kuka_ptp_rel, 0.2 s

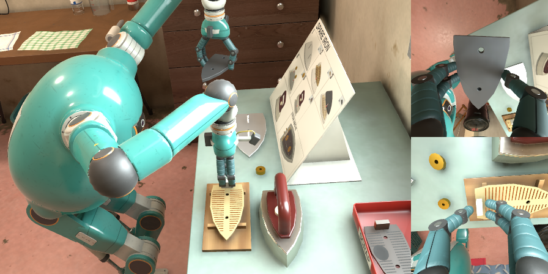R joints 142 95 -93 120 -68 91 -35, 434 -279 56, 0 0 -100, -1 -100 0, 21, tips 0 -20 146, 12 18 147, -12 18 147. L joints 153 78 -87 116 -53 96 46, 402 161 143, -3 -3 -100, 90 -43 -1, 74, tips 0 47 145, 12 -45 147, -12 -42 147. Torso joints 321. Base. Camera 495 -1163 830, -10 80 -59, 99 5 -9

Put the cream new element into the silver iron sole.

R: PTP_REL {A1 -1.30, A2 0.18, A3 -0.33, A4 0.94, A5 -1.06, A6 -1.43, A7 0.28}
R: GRIP(20.4)
L: GRIP(59.0)
